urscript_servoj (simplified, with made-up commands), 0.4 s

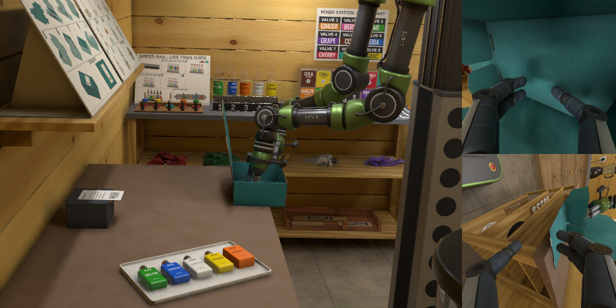R joints 45 2 66 19 -79 -126, 367 -312 805, 23 85 -47, 13 45 88, 55, tips 0 -36 146, 12 35 147, -12 35 147. L joints -24 2 80 -15 -78 -64, 468 18 832, 14 -47 -87, 10 88 -46, 39, tips 0 28 145, 12 -28 147, -12 -28 147. Torso joints 771. Base. Camera 629 1788 1422, -5 -96 -27, -100 4 3
right: servoj([0.7913, 0.0300, 1.1436, 0.3325, -1.3871, -2.1914])
right: rq_move(145)
right: set_thumb([0.000, -0.036, 0.146])
right: set_index([0.012, 0.035, 0.147])
right: set_middle([-0.012, 0.035, 0.147])
left: servoj([-0.4223, 0.0357, 1.4042, -0.2635, -1.3700, -1.1103])
left: rq_move(176)
left: set_thumb([0.000, 0.028, 0.145])
left: set_index([0.012, -0.028, 0.147])
left: set_middle([-0.012, -0.028, 0.147])
set_torso([0.771])
set_base([0.000, 0.000, 0.0000])

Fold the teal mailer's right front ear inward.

right: servoj([0.7780, 0.0689, 1.0221, 0.3376, -1.3043, -2.2063])
right: rq_move(169)
right: set_thumb([0.000, -0.027, 0.144])
right: set_index([0.012, 0.028, 0.146])
right: set_middle([-0.012, 0.028, 0.146])
left: servoj([-0.4118, 0.0410, 1.3583, -0.2516, -1.3247, -1.1162])
left: rq_move(112)
left: set_thumb([0.000, 0.059, 0.146])
set_torso([0.770])
set_base([0.000, 0.000, -0.0001])
